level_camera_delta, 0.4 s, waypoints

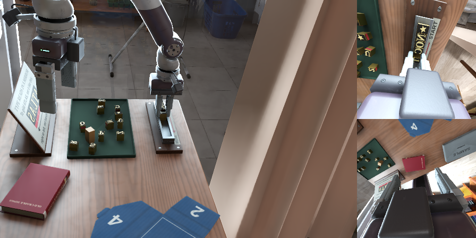R -185 397 669, 0 100 0, -13 0 -99, 94. L 27 658 1056, 0 100 0, 98 0 18, 20. Base. Camera 1485, 6 54 84, 99 -12 0

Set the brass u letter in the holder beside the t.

R500500500 L500497499500500500511 B500500500
